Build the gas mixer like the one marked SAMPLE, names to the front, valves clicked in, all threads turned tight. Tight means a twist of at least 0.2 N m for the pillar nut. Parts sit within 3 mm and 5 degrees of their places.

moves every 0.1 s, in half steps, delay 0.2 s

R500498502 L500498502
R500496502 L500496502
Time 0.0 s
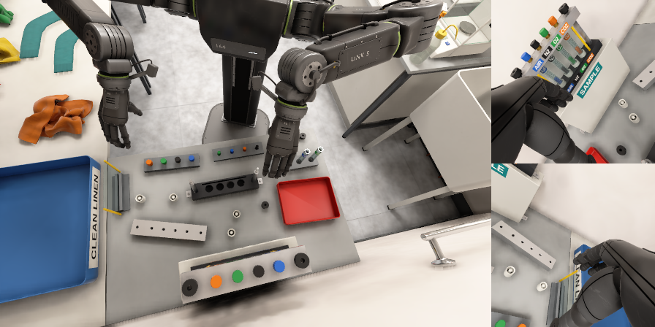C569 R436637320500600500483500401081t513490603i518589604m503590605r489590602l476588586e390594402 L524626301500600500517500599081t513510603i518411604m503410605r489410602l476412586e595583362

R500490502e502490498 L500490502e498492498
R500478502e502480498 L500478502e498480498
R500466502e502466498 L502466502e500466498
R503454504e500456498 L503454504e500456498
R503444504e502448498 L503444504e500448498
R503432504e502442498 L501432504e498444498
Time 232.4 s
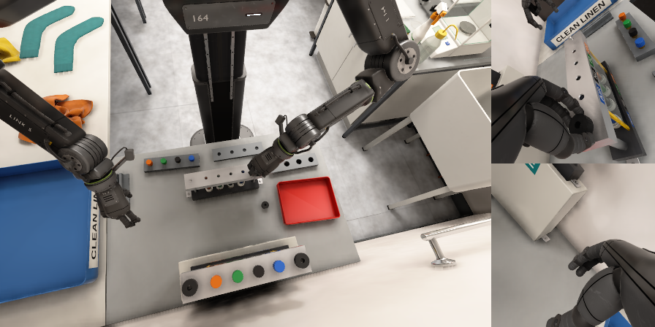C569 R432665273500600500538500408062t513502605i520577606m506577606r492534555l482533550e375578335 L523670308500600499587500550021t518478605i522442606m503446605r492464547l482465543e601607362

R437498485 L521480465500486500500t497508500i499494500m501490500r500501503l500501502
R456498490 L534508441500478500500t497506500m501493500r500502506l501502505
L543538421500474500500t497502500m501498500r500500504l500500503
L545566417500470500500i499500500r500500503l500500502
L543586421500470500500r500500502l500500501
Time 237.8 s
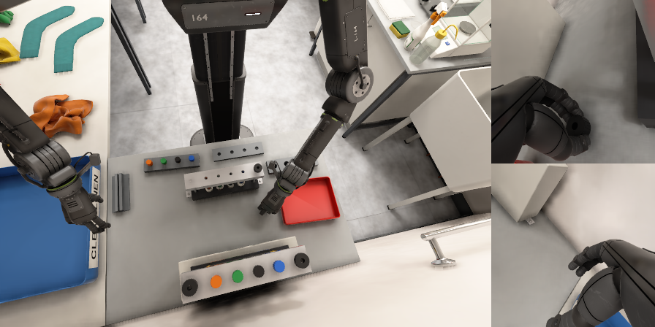C569 R415665269500600500538500408062t513502605i520577606m506577606r492534555l482533550e373574338 L535710287501600500561500579020t513477604i520445605m505444605r492466554l483467549e580621356

L493426505500494502500i499505499r500500498l500500498
L485402506500490500500r500500498l500500498e538488525
L467384509500486500500t501488497i499506499r500500498
L449378509500484500500t501487496i499507498m500506498r500500498l500499498
L427382512500484500500r500499498
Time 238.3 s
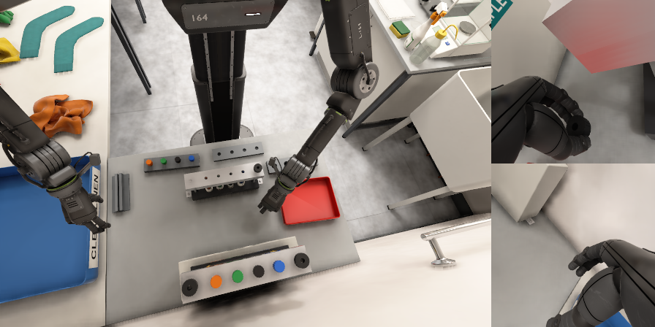C569 R415665269500600500538500408062t513502605i520577606m506577606r492534555l482533550e373574339 L533700287500600500559500581020t513477604i520445605m505445605r492466551l482467546e585620359

L411390517500484500500
L398400519500484500500l500499499
L388410520500484500500r499499499
L382422521500484500500
L376430522500484500500e413524468
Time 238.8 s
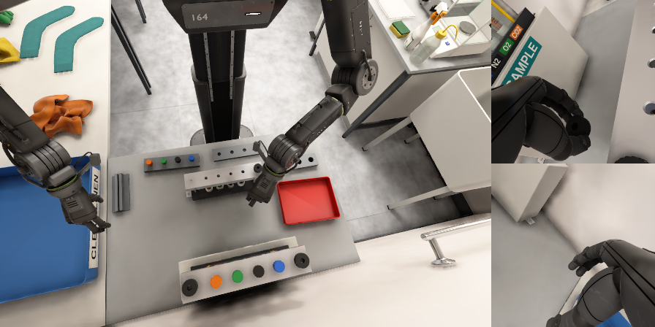C569 R415665269500600500538500408062t513502605i520577606m506577606r492534555l482533550e373574338 L519677289500600500550500587019t513477604i520446605m505445605r492466548l482466544e584622361

L372442524500484500500e402524467
L366450525500486502500e393520469
L366462525500486502500e383518474
L370472525500486502500e382512478
L386490522500486500500
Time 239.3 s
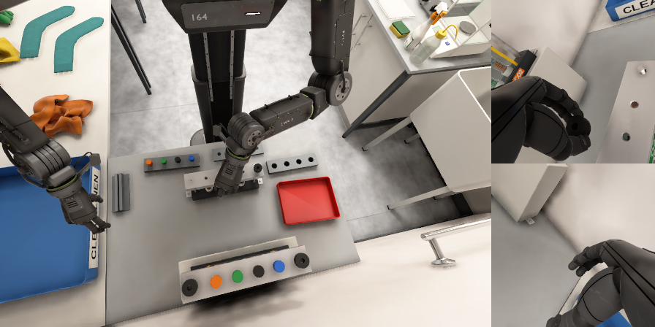C569 R415665269500600500538500408062t513502605i520577606m506577606r492534555l482533550e373574338 L494664293500600500540500592019t513477604i520446605m505445605r491465548l482465543e566627356

L408508519498488500500
L439526513
L469536508498496500500
L488528504500498500500
L499518504
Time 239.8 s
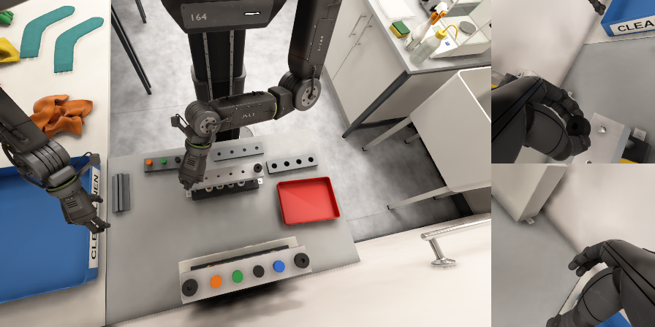C569 R414665269500600500538500408062t513502605i520577606m506577606r492534555l482533550e373574338 L472663297500600500531500595019t513477604i520446605m505445605r491465548l482465543e546629354

hold
hold
hold
hold
L502500502502500502500
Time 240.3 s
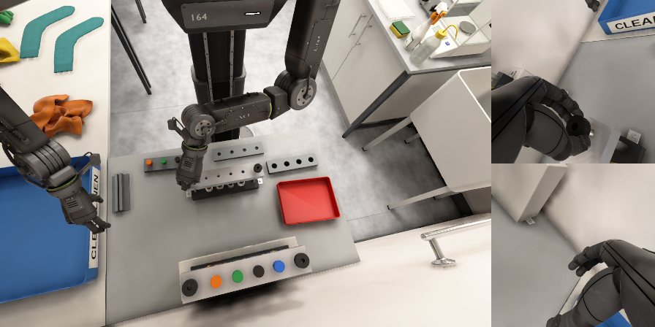C569 R415665269500600500538500408062t513502605i520577606m506577606r492534555l482533550e373574338 L470666297500600500531500595019t513477604i520446605m505445605r491465548l482465543e544630355

L500502502506500501500e500492486
L500506502508500501500e499490480
L500510502e501490480
L500512502e502492486
L502512502e503494490
L503508504
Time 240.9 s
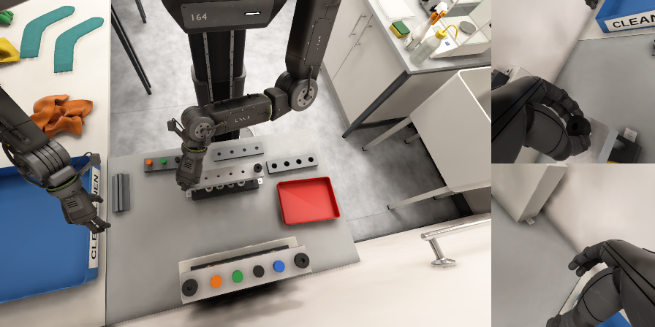C569 R415665269500600500538500408062t513502605i520577606m506577606r492534555l482533550e373574338 L470667297500600504530496595019t513477604i520446605m505445605r491465548l482465543e545629353

hold
L503500504500500500500
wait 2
L501498504500502500500
L501500504500516500500
L501500504500530500500
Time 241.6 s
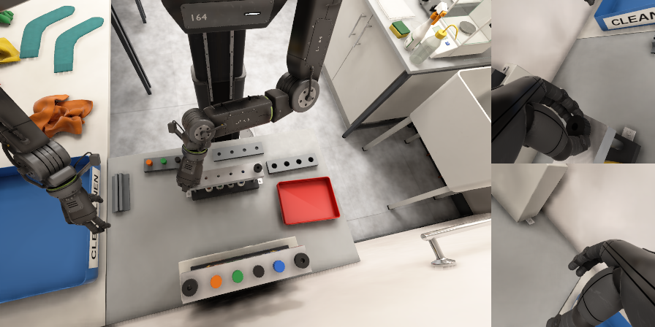C569 R415665269500600500538500408062t513502605i520577606m506577606r492534555l482533550e373574338 L470669297500600504530496595019t513477604i520446605m505445605r491465548l482465543e546628352

L503502504500540500500
L503502504500544500500
L503502504500546500500
L503500504500546500500
L503500504502546500500
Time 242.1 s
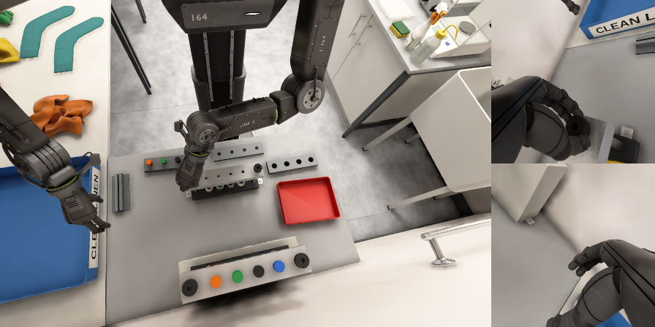C569 R415665269500600500538500408062t513502605i520577606m506577606r492534555l482533550e373574338 L470669297501600504547496588019t513477604i520446605m505445605r491465548l482465543e549627350

L503502504502546500500
L503500504500548500500
L503500504500548500500
L503502504500546500500
L503500504500546500500
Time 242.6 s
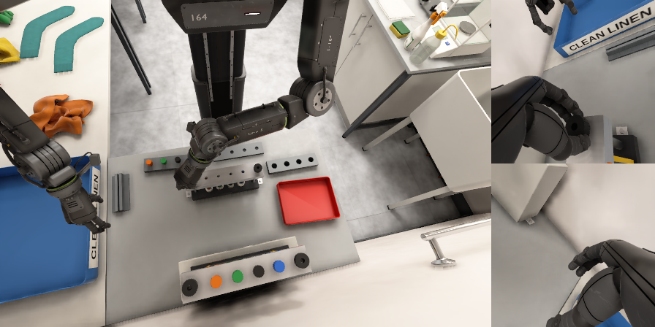C569 R415665269500600500538500408062t513502605i520577606m506577606r492534555l482533550e373574338 L470669297502600504573496568019t513477604i520446605m505445605r491465548l482465543e554623344

L503500504500546500500
L503500504500544500500
L503500504500530500500
hold
hold
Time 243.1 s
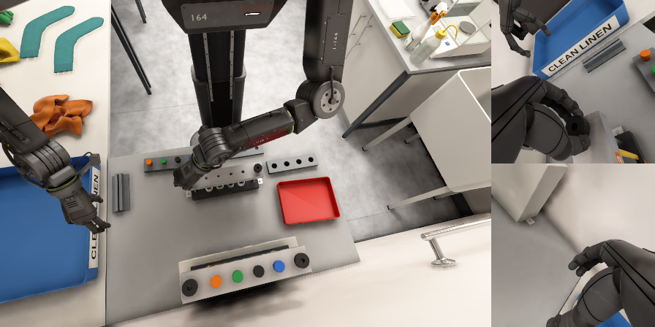C569 R415665269500600500538500408062t513502605i520577606m506577606r492534555l482533550e373574338 L470670297503600502591496541019t513477604i520446605m505445605r491465548l482465543e556618339

hold
hold
L496500488500498500500t500491498i500504499m500504499r500499499
L491500477500494500500t500497500i500501500m500501500r500499500
L484500470500492500500t499500500i500499500m500499500r500501500
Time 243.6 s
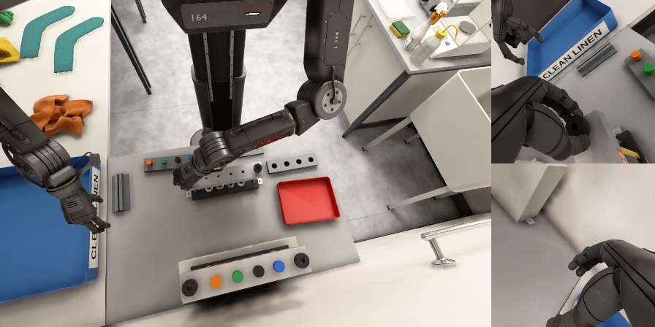C569 R415665269500600500538500408062t513502605i520577606m506577606r492534555l482533550e373574338 L470670297503600502594496535019t513477604i520446605m505445605r491465547l482465543e556617338

L478500471500490500500t498499499i500498500m500497500r500501500
L475500477500488500500t498498499i500497500m500496500
L474500486498488500500t500496499i500497500m500496500
L475498495498488500500t502496499i500494500m500495500r500500501l500500501
L475496506498490502500r500502502l500501503
